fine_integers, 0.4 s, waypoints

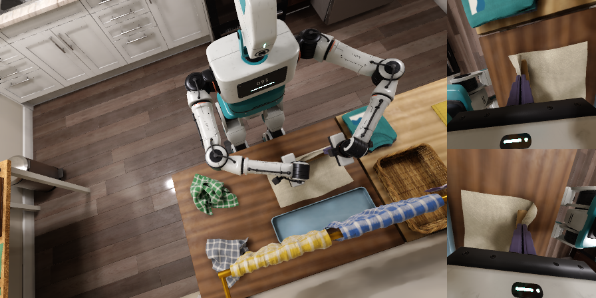R 431 -5 882, -31 1 -95, -95 3 31, 2. L 423 211 874, -31 1 -95, 95 -2 -31, 2. Base. Camera 662 -225 1976, -37 -1 -93, 33 93 -14
43122,-519,88168,20266,-20804,-3275,169,42261,21066,87408,-20755,-20283,3186,201,0,0,0

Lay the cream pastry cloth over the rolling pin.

44924,-574,87181,19903,-20428,-3890,278,43805,21033,86803,-20384,-19836,3827,291,-1,1,4
